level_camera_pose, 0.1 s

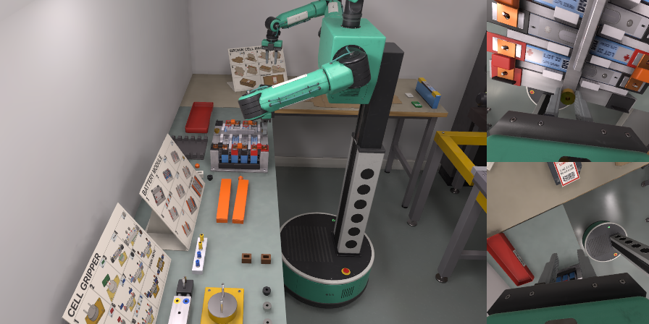R 169 707 2133, 1 100 0, 97 -1 -25, 37. L 118 919 1696, 0 100 0, -8 0 100, 25. Base. Camera 1056, 1 55 84, 100 -1 0
R542677783501600500597499475037 L529730674500600500492500600025 B500500500

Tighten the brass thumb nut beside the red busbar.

R542677783501600501597499475037 L530730674500600500538500593017
